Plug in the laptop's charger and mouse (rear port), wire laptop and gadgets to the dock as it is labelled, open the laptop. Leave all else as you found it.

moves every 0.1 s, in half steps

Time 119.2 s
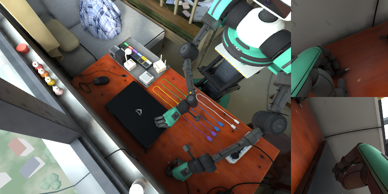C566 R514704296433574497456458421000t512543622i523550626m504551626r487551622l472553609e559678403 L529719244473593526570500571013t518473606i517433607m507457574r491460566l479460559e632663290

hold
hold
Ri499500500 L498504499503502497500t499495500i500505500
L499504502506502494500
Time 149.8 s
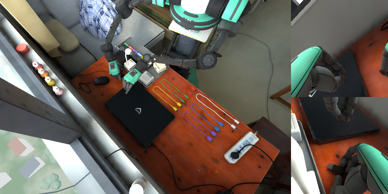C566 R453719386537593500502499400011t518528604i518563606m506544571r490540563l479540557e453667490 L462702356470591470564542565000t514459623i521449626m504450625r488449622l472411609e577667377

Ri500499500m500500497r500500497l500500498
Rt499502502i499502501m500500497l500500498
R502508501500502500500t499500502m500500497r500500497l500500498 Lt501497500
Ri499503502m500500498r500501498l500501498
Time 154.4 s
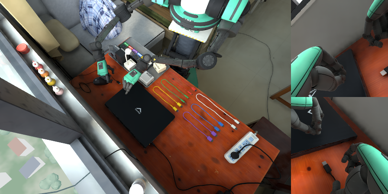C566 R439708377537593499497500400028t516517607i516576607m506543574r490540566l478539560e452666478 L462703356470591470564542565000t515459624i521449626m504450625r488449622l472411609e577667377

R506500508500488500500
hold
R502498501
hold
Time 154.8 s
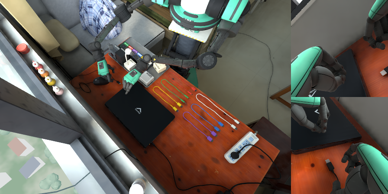C566 R439708378537593501502500400028t516517607i516576607m506543574r490540566l478539560e452666478 L462703356470591470564542565000t515459624i521449626m504450625r488449622l472411609e577667377

R500500500t500502499i500499500
R501502498500506500500t501506499i501495500
R503504497500514500500 Lt501497500
R507506498500524500500t501504500i501495500
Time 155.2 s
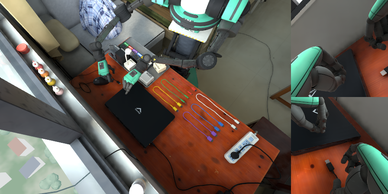C566 R440709377537593499497500400022t516522606i517572607m506543574r490540566l478539560e452666479 L462703356470591470564542565000t515459624i521449626m504450625r488449622l472411609e577667377

R508506496500530500500
R508506494500534500500 Lt501497499
R508508494500534500500t500497500
R510510495500534500500t499501499i500495499m500500499r500500499l501500499
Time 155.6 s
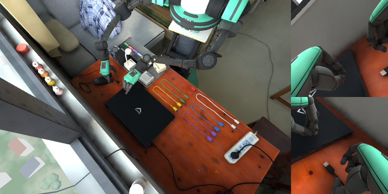C566 R441710376536593491474500403019t517523606i517570607m506543574r490540566l478539560e452666485 L462703356470591470564542565000t515458624i521449626m504450625r488449622l472411609e577667377

R510508495500534500500t499500500i500500501m500501500r500501500l501500500 Lt501498499
R510508495500534500500t500503500i500497500m500500499r500500499l500500499
R510510495500532500500t501501501i500502501m500500501r500500501l500499500
R511512493500532500500t501501500l500499500e502502507
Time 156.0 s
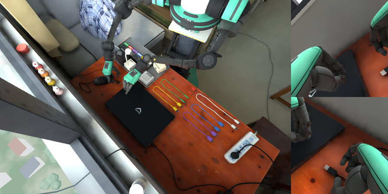C566 R443712375533593482452500412017t517524606i517567607m506544574r490540566l478539559e453667489 L462703356470591470564542565000t515459624i521449626m504450625r488449622l472411609e577667377

R511516493500534500500l501500500
R508518494498528499500
R505524497498518499500
R503522499500508500500r500500499 Lt501497499
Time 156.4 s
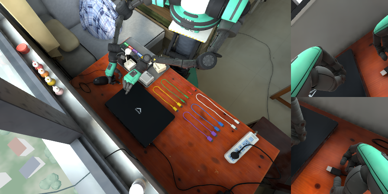C566 R445716373529593476436500423017t517524606i517569608m506544575r490540567l479539559e454669489 L462703356470591470564542565000t515459624i521449626m504450625r488449622l472411609e577667377

R500518500
R500514500
R500510500
R502506501
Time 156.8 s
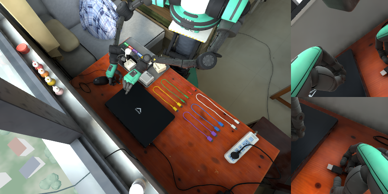C566 R445719373529593475435500424017t517524606i517569608m506544575r490540566l479539559e455670489 L462703356470591470564542565000t515459624i521449626m504450625r488449622l472411609e577667377

R502508501
hold
Ri499500500
Rt499500501
Ri499501500
Rt500501501i500499500
R502506501503500499500t500504501i500495500
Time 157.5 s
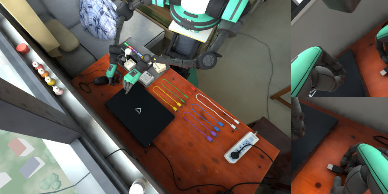C566 R445719373529593476435500424016t517525606i517569607m506544575r490540566l479539559e455670489 L462703356470591470564542565000t515459624i521449626m504450625r488449622l472411609e577667377

R504504501503498497500
R504502501t500504501i500495501
Ri500495500
Rt500502500i501495500
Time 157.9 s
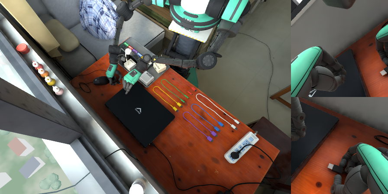C566 R445719373530593477436502424009t518529607i518563608m506544575r490540566l479539559e454670488 L462703356470591470564542565000t515459624i521449626m504450625r488449622l472411609e577667377

Rt500502500i501495500
Rt500503500i501495500
Rt500504500i500495500
Rt500502500i499500500 Lt501498499
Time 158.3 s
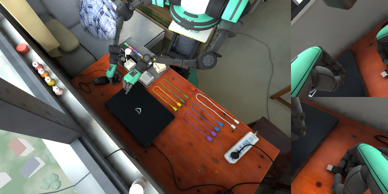C566 R445719373530593477436502424005t518531607i519559608m506544575r490540566l479539559e454670488 L462703356470591470564542565000t515459624i521449626m504450625r488449622l472411609e577667377

Rt500504498i500496498m500500499r500500499
Rt501510495i502490494m500500497r500500497l500500498
Rt501515492i503485491
Rm500500497r500500497l501500497
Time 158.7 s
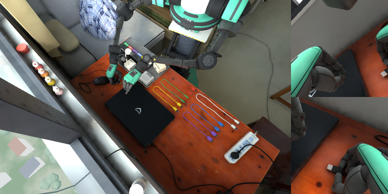C566 R445719373530593477436501424004t518533606i519559608m506544572r490540563l479539557e454670489 L462703356470591470564542565000t515459623i521449626m504450625r488449622l472411609e577667377

Rt501516491i503483490m500500497r500500497
Rt501516492m500500497l501501498
Rm500500497r500500497l500500498 Lt501497500
R499482497502500501500
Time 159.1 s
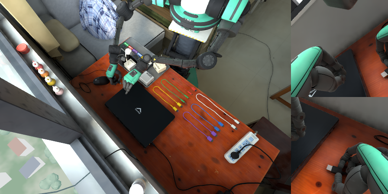C566 R445719373530593477435501424004t518533607i519558608m506544569r490540561l479540555e454670489 L462703356470591470564542565000t515459624i521449626m504450625r488449622l472411609e577667377

R495456496m500500497r500501497l500500498
R473432485502504501500t501512493i501486491m500500497r500501497l500501498 Lt501497499
R448428473502506501500t501508496i501490494m500500497l500501498
R425446460502510501500t501506497i499492495m500500497r500501498l500501498
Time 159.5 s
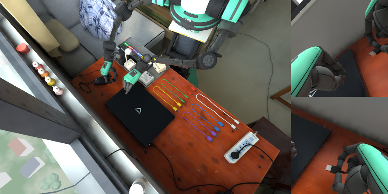C566 R437706369528593477433502426003t518533607i521558609m506544565r490541557l479540552e453667484 L462702356470591470564542565000t515459624i521449626m504450625r488449622l472411609e577667377

R412476454504512501500m500501498
R410508451504512501500t501507496i500491494r499501499l500501499
R416532453503510503500t501509495i502489493r499502499
R445546462501508503500t500511494i502487492
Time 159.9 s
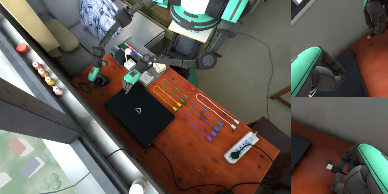C566 R421708360527594478428504431004t519533607i519559609m506545563r490542556l478541551e454667468 L462703356470591470564542565000t515459624i521449626m504450625r488449622l472411609e577667377

R479548473t500512493i502486491
R498534485t501514492i503485490
Ri503485490
Rt500509495i501489493m500501499l500501500
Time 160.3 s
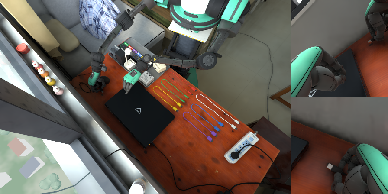C566 R419714356526594477427503432004t519533607i518559608m506545563r490543556l478541551e456668463 L462703356470591470564542565000t515459624i521449626m504450625r488449622l472411609e577667377

Rt500506497i502491495
R500500500501500503500 Lt501498499
hold
R500498500500500500500
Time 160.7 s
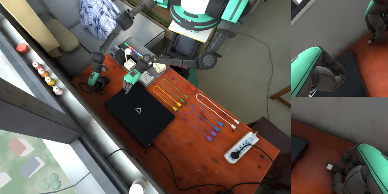C566 R419714356525594478427503432005t519533607i519558608m506546562r490543556l478542551e456668463 L462703356470591470564542565000t515459624i521449626m504450625r488449622l472411609e577667377

hold
hold
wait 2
R509502492497498501500 L500504500
R518506483497496501500 L500510500
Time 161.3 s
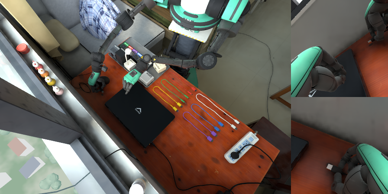C566 R419714356525594477427502432005t519533607i519558608m506546562r490543556l478542551e457668463 L462703356470591470564542565000t515459624i521449626m504450625r488449622l472411609e577667377

R529510473496492501500 L499516502
R533508468495490503500 L502518501t501497500
R536510465495490503500 L502518501
R534508465495492503500 L500518500
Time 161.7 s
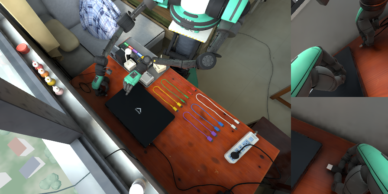C566 R426717349525594476432499427005t519533607i519558608m506546562r490543556l478542551e459670459 L462707356470591470564542565000t514459624i521449626m504450625r488449622l472411609e578669378

R530506472496496501500 L499516502t501497499
R521502479 L499512502
R510500488 L500512500t503479490i499514494m501506497l501499500
Lt507463475i498525487m502512493l501501500
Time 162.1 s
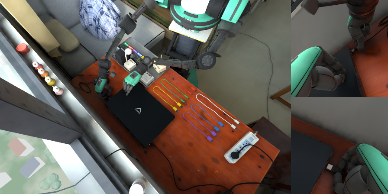C566 R430717345525593474433498426005t519533607i519558608m506546562r490543556l478542551e461670456 L462708356470591470564542565000t514455623i522449626m504450625r488449622l472411609e577669379

Rt499506497 Lt509455464i496530482m502515491
R500500500 Lt509460467l500502501
Lt510466471l500503501
Lt510469475l500502501
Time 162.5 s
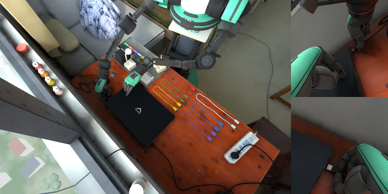C566 R430717345525593474433498426005t518533607i519559608m506546562r490543556l478542551e461671456 L462709356470591470564542565000t513443616i521455623m503452624r487449622l472412610e577669379

Li497524485l501501500
hold
Ll501499500
Lt509471476i497523485
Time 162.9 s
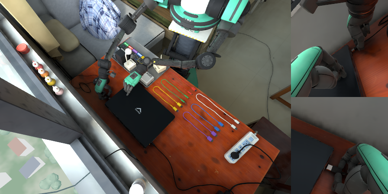C566 R430717345525593474433498426005t518533607i519559609m506546562r490543556l478542551e461671456 L462709356470591470564542565000t513442617i521454623m503452624r488449622l473416611e577669379

L502506501t507476482i498520487m502511494l500496499
L502508501t505482489i499515490m502508496l500496499
L499510502t503489494i500511493m501507497
L499514502t502496499i501506495m500505498
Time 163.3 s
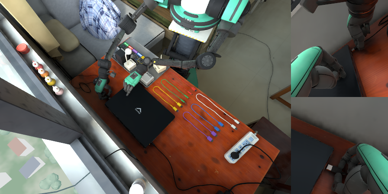C566 R430717345525593474433498426005t518533607i519559609m506546562r490543556l478542551e461671456 L462709356470590470563543564000t512443617i519455621m503451624r487449622l472412610e577670379

L500516500t502504504i503501498m501503500l501498499
L501518498t501511507i504497501m501501501
L501520498t498516507i500494502m501499501l501498499
L500522500i500495502l500497499
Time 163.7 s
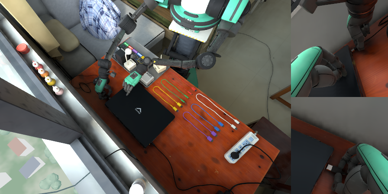C566 R431717345525593474433498426005t518533607i519559609m506546562r490543556l478542551e461671456 L462709356470590469563543564000t514444620i524452622m503451624r488449622l472413610e577670380

Lm500499501
Lt497515505i501498501
Lt497515504m500500502
Li502498501
Lt496515504
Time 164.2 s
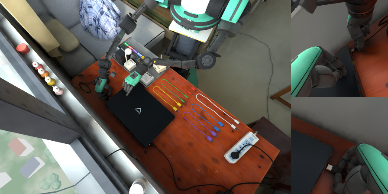C566 R431717345525593474433498426005t518533607i519559609m506546562r490543556l478542551e461671456 L462709356470590469563543564000t514445620i524452622m503451624r488449622l472412610e577670380

L500524500i502497502
L500526500
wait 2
Lt495513504i502497501
hold
Lt495513504
R497502497503502497500 Lm500499502
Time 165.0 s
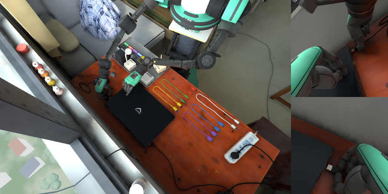C566 R431717345525593474433498426005t518533607i519559609m506546562r490543556l478542551e461671456 L462709356469590469563544564000t515448620i526450623m503451624r488449622l472411609e577670380

R495504496506506495500
R495504496506506495500 Li501498501
R495502496503504497500
hold
